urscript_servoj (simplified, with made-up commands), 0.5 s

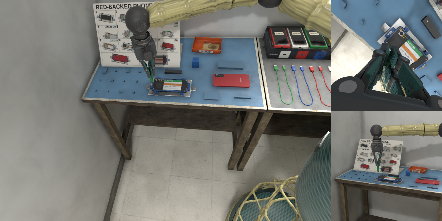R joints 92 20 88 82 92 90 88, 828 32 959, -1 -1 -100, -44 -90 2, 6. Torso joints 631. Base. Camera 272 425 1585, 46 -37 -81, -72 -69 -9
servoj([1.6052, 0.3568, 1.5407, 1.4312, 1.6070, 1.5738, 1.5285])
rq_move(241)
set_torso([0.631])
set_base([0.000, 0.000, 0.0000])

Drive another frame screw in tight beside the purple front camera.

servoj([1.6222, 0.3591, 1.5090, 1.4331, 1.6282, 1.5418, 2.4619])
rq_move(255)
set_base([0.000, 0.000, 0.0002])
